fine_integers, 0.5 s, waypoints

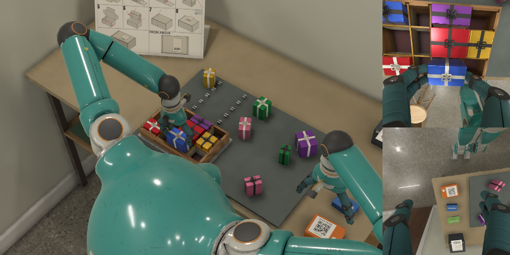R 301 -251 279, 0 0 -100, 0 100 0, 126, tips 0 -75 146, 12 74 147, -12 74 147. L 299 300 99, 6 -1 -100, 8 -100 2, 65, tips 0 42 145, 12 -40 146, -12 -40 147. Base. Camera -485 -653 1620, 42 48 -77, 70 -72 -6
30064,-25112,27942,-22,-31378,-41,12610,0,-7490,14558,1152,7366,14673,-1152,7366,14673,29939,29974,9889,31205,1330,898,6532,0,4212,14518,1152,-4026,14636,-1151,-4033,14671,0,0,0

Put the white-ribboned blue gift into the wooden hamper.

30077,-25124,27936,-22,-31376,-46,12610,0,-7487,14560,1152,7360,14675,-1151,7360,14675,30394,29690,7306,31526,1351,-70,5054,0,2831,14326,1151,-2819,14525,-1152,-2927,14561,-13,-10,-1
